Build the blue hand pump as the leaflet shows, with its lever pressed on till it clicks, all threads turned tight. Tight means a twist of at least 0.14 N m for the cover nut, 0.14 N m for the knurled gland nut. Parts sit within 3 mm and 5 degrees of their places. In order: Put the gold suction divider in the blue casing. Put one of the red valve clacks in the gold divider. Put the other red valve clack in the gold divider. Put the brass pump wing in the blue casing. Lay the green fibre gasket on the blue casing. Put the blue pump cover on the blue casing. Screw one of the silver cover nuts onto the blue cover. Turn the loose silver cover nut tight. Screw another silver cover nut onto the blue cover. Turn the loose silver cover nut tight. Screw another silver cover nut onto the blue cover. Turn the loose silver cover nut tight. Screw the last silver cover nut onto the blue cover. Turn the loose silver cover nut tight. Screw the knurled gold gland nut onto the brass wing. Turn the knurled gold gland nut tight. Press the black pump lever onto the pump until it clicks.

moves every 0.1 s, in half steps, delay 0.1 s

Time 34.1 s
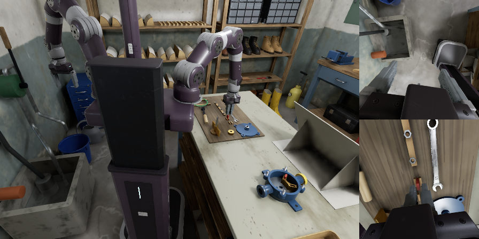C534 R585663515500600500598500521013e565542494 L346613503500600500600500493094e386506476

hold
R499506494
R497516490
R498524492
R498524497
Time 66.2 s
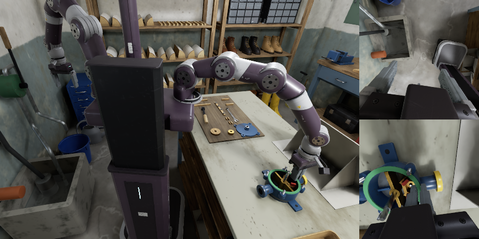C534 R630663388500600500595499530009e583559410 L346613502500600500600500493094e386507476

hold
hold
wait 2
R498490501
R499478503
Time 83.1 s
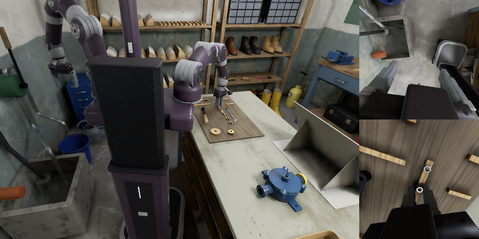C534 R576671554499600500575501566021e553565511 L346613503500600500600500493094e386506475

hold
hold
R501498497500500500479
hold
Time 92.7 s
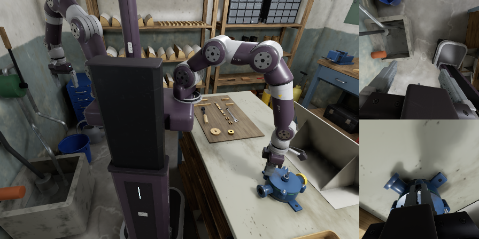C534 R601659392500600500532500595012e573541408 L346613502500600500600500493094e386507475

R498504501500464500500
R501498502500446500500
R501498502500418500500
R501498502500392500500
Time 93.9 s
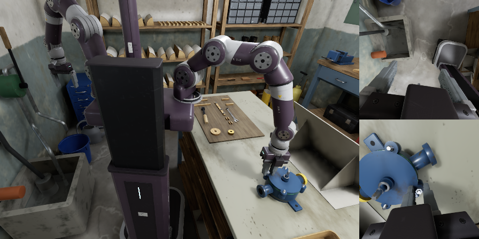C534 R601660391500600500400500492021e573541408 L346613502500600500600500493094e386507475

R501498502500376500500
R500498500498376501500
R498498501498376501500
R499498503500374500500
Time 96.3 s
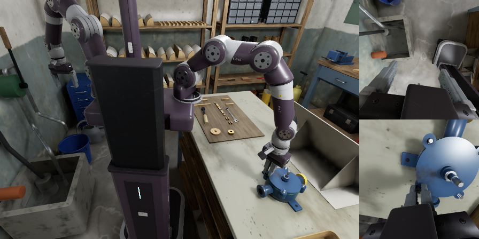C534 R601659392500600500553500415012e573541408 L346613502500600500600500493094e386507475

R498500501501622497500
R498500501500620500500
R498500501500620500500
R498500501502622499500
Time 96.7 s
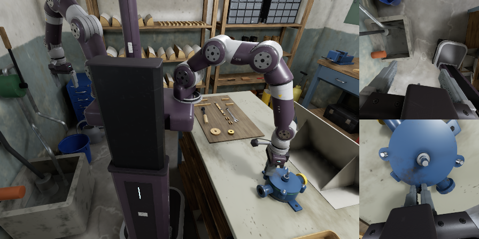C534 R601659391500600500480500402012e573541408 L346613502500600500600500493094e386507475

R499500503502622499500
R499500503502620499500
R499500503500620500500
R499500503499620498500
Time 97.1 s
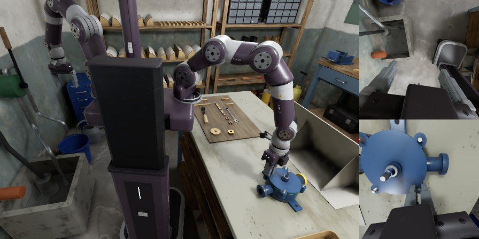C534 R601659391500600500407500462012e573541408 L346613502500600500600500493094e386507475

R499500503501620497500
R499500503501620497500
R499500503502620499500
R499500503502622499500
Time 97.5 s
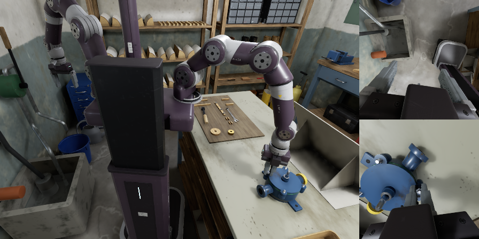C534 R601659391500600500412500547012e572541408 L346613502500600500600500493094e386507475

R499500503499622498500
R501500502499620498500
R501500502499620498500
R501500502501612497500
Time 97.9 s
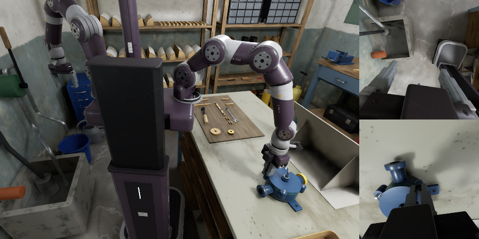C534 R601659391500600500469500595012e572541408 L346613502500600500600500493094e386507475

R501500502501572497500
R501500502500528500500
hold
hold
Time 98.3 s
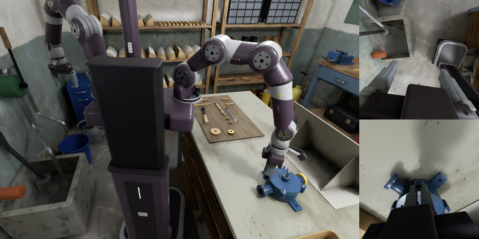C534 R601659392500600500532500595012e572541408 L346613502500600500600500493094e386507475

R501500502500490500510
R501500502500478500509
R501498502500464500500
R500498500500448500500
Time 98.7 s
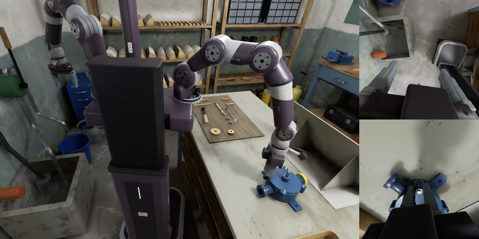C534 R601660392500600500526500597022e572541408 L346613502500600500600500493094e386507475

R500498500500418500500
R498498501500392500500
R498498501498378501500
R500498500498376501500
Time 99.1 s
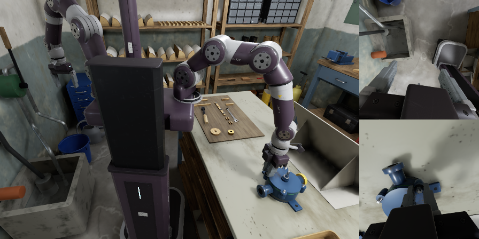C534 R601659392500600500470500596021e572541408 L346613502500600500600500493094e386507475

R501500502500376500500
R499500503500376500500
R498498501500374500500
R500498500498376501500
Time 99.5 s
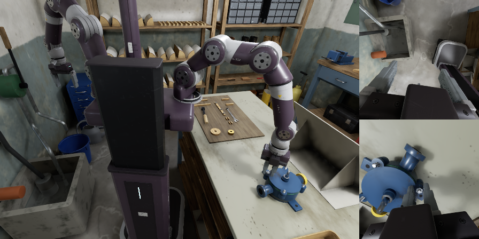C534 R601660392500600500407500536021e572541408 L346613502500600500600500493094e386507475

R500498500498376501500
R499500503499376503500
R498498501499376503500
R498498501500376500500
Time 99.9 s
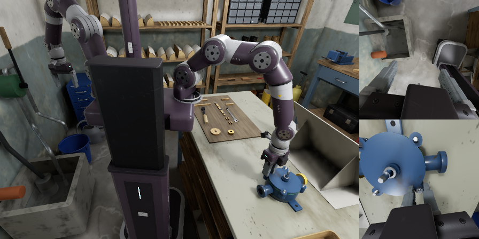C534 R601659392500600500414500450021e572541409 L346613502500600500600500493094e386507475

R500498500500376500500
R498500501498376501500
R499500503498374501500
R501498502498376501500
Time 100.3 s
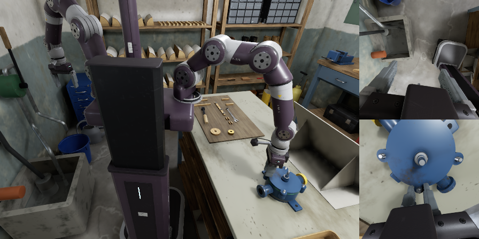C534 R601659391500600500486500401021e572541408 L346613502500600500600500493094e386507475

R500498500498376501500
R500498500499376503500
R498500501501376502500
R499498503500376500500
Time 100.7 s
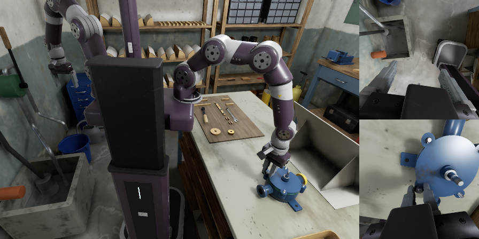C534 R601659392500600500569500427021e572541408 L346613502500600500600500493094e386507475

R500498500499376498500
R500498500498384501500
R498500501498426501500
R499498503500470500500
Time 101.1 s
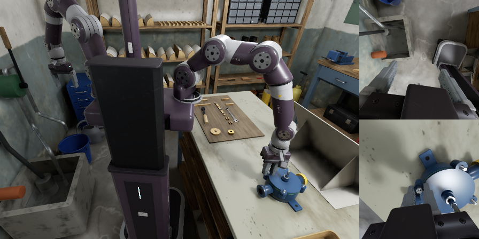C534 R601659391500600500600500506021e572541408 L346613502500600500600500493094e386507475

hold
hold
R500500500500550500479
R500500500500598500500
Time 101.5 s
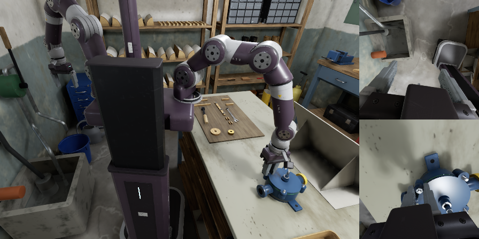C534 R601659392500600500598500520021e572541408 L346613502500600500600500493094e386507475

R500500500500620500500
R500500500499620498500
R498500501499620498500
R498500501500620500500
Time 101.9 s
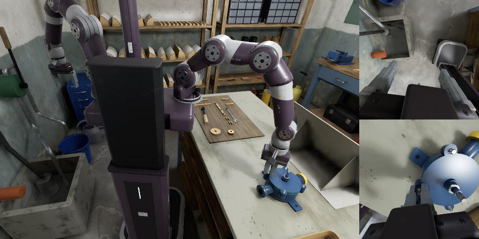C534 R601659392500600500584500446012e572541408 L346613502500600500600500493094e386507475

R498500501502620499500
R498500501502620499500
R499500503502622499500
R499500503500622500500
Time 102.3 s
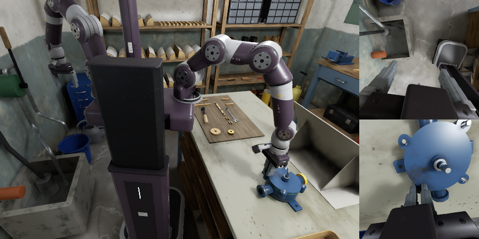C534 R601659392500600500513500401012e572541408 L346613502500600500600500493094e386507475

R499500503500620500500
R499500503502620499500
R499500503501620497500
R499500503501622497500
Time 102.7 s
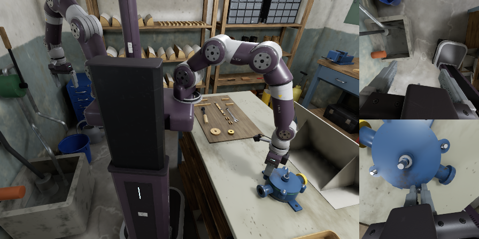C534 R601660391499600500432499427012e572541409 L346613502500600500600500493094e386507475

R499500503502622499500
R499500503502620499500e506498494 Le500502500
R499500503501620497500
R499500503501620497500
